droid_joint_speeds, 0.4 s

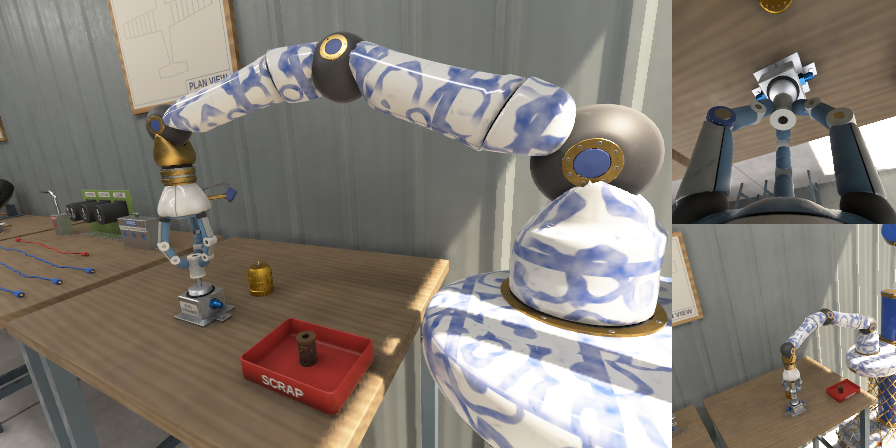R joints 8 60 33 53 -28 75 -107, 673 68 970, -1 1 -100, -58 81 1, 23, tips 0 -21 146, 16 9 147, -16 9 146. Torso joints 573. Base. Camera 131 444 1171, 48 -84 -25, -87 -48 -8

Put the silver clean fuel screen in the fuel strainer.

[0.01, 0.05, -0.02, 0.06, -0.01, -0.11, 0.02, 0.94, 0.000, 0.000, 0.000, 0.003, -0.004, 0.000, 0.000, 0.000, 0.000, 0.000, 0.000, 0.000, 0.000]
